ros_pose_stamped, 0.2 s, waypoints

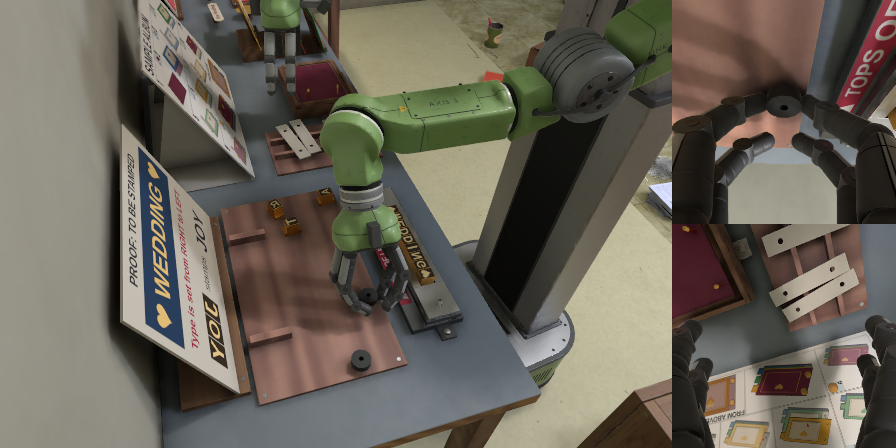R 460 -256 149, -1 0 -100, 42 91 0, 126, tips 18 -74 147, 18 74 147, -18 74 147, -18 -74 147. L 499 219 25, 6 45 -89, -99 12 0, 22, tips 18 19 147, 18 -20 147, -18 -15 145, -18 15 146. Base. Camera 727 585 633, -28 -63 -72, -92 40 1
right_pose: {position: {x: 0.4600, y: -0.2562, z: 0.1493}, orientation: {x: -0.216, y: -0.976, z: 0.001, w: 0.003}}
right_gripper: {position: 0.1261}
right_thumb: {thumb_x: 0.0184, thumb_y: -0.0738, thumb_z: 0.1467}
right_index: {index_x: 0.0184, index_y: 0.0737, index_z: 0.1467}
right_middle: {middle_x: -0.0184, middle_y: 0.0737, middle_z: 0.1467}
right_ring: {ring_x: -0.0184, ring_y: -0.0737, ring_z: 0.1467}
left_pose: {position: {x: 0.4995, y: 0.2195, z: 0.0246}, orientation: {x: -0.645, y: 0.728, z: 0.153, w: 0.175}}
left_gripper: {position: 0.0225}
left_thumb: {thumb_x: 0.0180, thumb_y: 0.0186, thumb_z: 0.1467}
left_index: {index_x: 0.0184, index_y: -0.0199, index_z: 0.1466}
left_middle: {middle_x: -0.0184, middle_y: -0.0154, middle_z: 0.1451}
left_ring: {ring_x: -0.0184, ring_y: 0.0150, ring_z: 0.1455}
base: {forward: 0.0000, left: 0.0000, turn_left: 0.000}

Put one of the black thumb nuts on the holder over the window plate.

right_pose: {position: {x: 0.4598, y: -0.2562, z: 0.1494}, orientation: {x: -0.216, y: -0.976, z: 0.001, w: 0.003}}
left_pose: {position: {x: 0.4996, y: 0.2196, z: 0.0245}, orientation: {x: -0.645, y: 0.728, z: 0.153, w: 0.175}}
left_gripper: {position: 0.0049}
left_thumb: {thumb_x: 0.0180, thumb_y: -0.0084, thumb_z: 0.1318}
left_index: {index_x: 0.0184, index_y: 0.0191, index_z: 0.1236}
left_middle: {middle_x: -0.0184, middle_y: 0.0186, middle_z: 0.1251}
left_ring: {ring_x: -0.0184, ring_y: -0.0190, ring_z: 0.1245}
base: {forward: 0.0002, left: 0.0001, turn_left: 0.000}
